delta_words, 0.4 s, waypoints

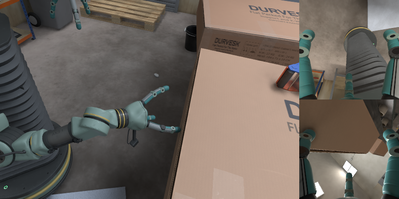R 92 507 451, 86 25 44, -45 0 89, 142, tips 0 -81 147, 71 41 147, -71 41 147. L -279 356 802, 0 100 0, 48 0 -88, 142, tips 0 82 147, 71 -41 147, -71 -41 147. Camera 1392, 6 71 71, 100 -8 0

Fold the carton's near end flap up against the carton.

R right 3 up 1 near 1 tipaway 0t500497499i500500500 L right 0 tipaway 0
